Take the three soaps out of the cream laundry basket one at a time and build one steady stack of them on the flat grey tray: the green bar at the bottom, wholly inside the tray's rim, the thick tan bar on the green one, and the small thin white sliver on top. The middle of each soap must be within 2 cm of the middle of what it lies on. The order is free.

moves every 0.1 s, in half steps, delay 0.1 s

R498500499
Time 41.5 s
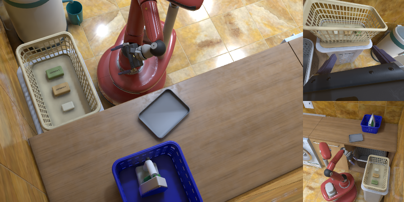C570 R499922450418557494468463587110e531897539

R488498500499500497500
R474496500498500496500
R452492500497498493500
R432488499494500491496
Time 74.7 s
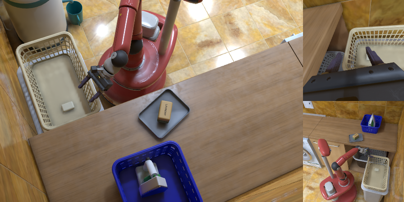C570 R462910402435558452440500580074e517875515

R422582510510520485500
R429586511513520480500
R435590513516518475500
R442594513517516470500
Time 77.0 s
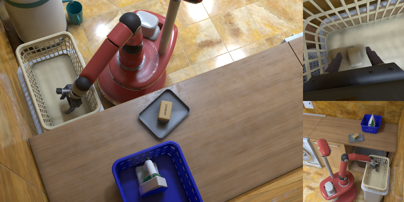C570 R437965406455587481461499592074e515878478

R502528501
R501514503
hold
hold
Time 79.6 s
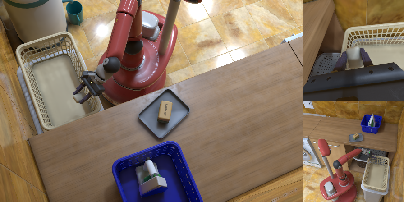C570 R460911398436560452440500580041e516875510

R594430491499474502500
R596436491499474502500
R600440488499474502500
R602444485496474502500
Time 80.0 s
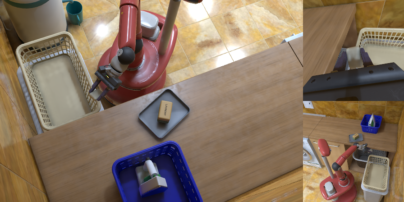C570 R480897396444558440427500568041e514876517

R605446482492474505500
R605450477491472506500
R606454473492472505500
R606458468493474503500
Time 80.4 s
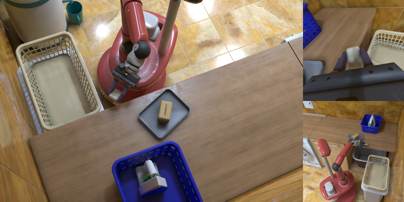C570 R505885391457553427414499551041e514876516

R607462467500474500500
R607464467508476495500
R602464468517478492500
R599466469525478490500
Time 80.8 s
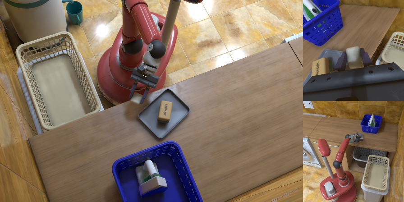C570 R528877383471558424406500535041e519875505

R591470470531480489500
R584478473534484491500
R573488478534486491500
R564498482533488493500
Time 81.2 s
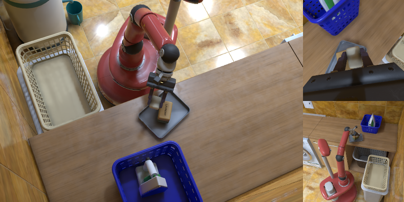C570 R546873377485576437403499523041e530877482

R549512486528490494500
R537526491522492495500
R518530497515496495500
R509528501509498497500
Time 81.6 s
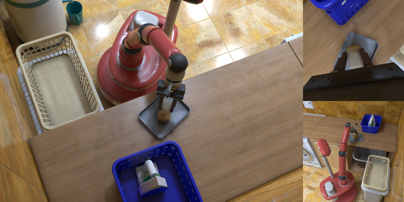C570 R554877375491586450401500517041e536882468

R502516501
R499506502
hold
R498498503
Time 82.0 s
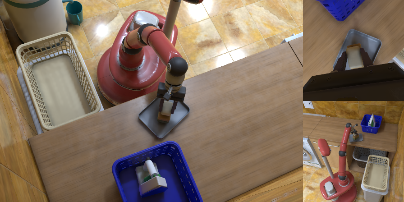C570 R555880374492587451401500517041e536882468

hold
hold
R498498503
hold
R498496503
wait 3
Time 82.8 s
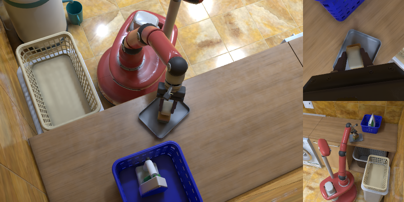C570 R555879375492587451401500517041e536881468

R498502503
R498506503
R498508503502500501500
R498508503
R499510502
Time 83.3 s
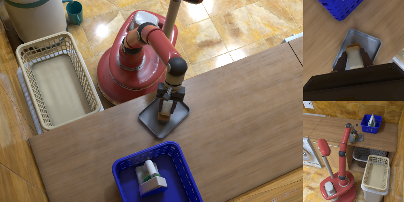C570 R554881375491587452401500517041e535881469

R498510503
R498510503
R499498502
hold
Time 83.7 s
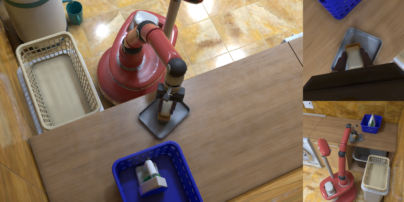C570 R554883375492587452401500517041e535880471

hold
hold
hold
hold
R500498504500500500528
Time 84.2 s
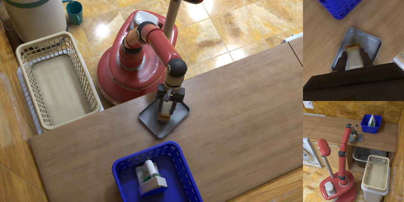C570 R554883375491587452401500517041e535881470

hold
hold
hold
R499498502500500500510
